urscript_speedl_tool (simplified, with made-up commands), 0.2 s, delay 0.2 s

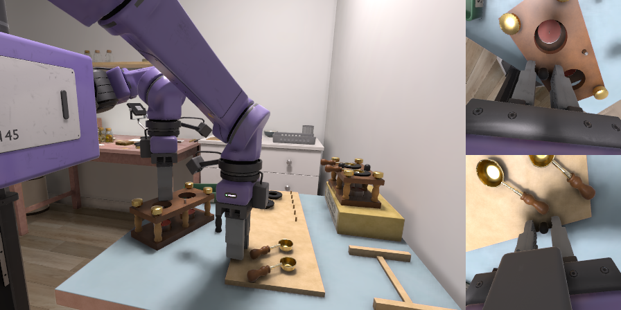R 14 238 396, 0 100 0, -29 0 -96, 24. L -140 188 518, 0 100 0, 26 0 -97, 25. Base. Camera 263, 0 20 98, 100 -2 0

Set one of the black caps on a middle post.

right: speedl(in_tool([0.000, 0.000, 0.000, 0.00, 0.00, 0.00]), a=5)
right: rq_move(189)
left: speedl(in_tool([0.000, 0.003, -0.056, 0.00, 0.00, 0.00]), a=5)
left: rq_move(255)
set_base([0.000, 0.000, 0.00])
